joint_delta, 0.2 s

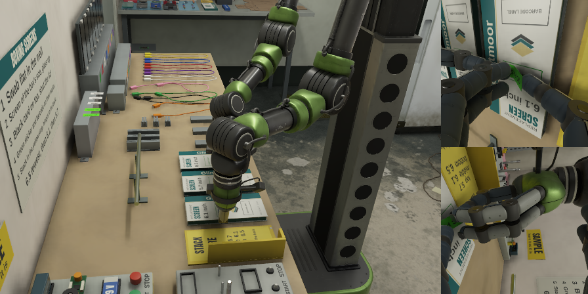R joints -52 22 54 31 -37 -44, 435 390 900, 21 98 -6, 1 6 100, 126, tips 0 -74 146, 12 75 146, -12 74 147. L joints 37 11 84 -2 -92 -133, 436 419 841, -5 -59 -80, 8 80 -59, 10, tips 0 15 145, 12 -12 146, -12 -13 147. Torso joints 692. Base. Camera 590 1213 1463, -15 -85 -50, -99 15 5

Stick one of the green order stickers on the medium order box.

R500500498499499500500t500492497i500500500m500500500 L499498509500493500501t500500500i500500500m500499500 B500500500
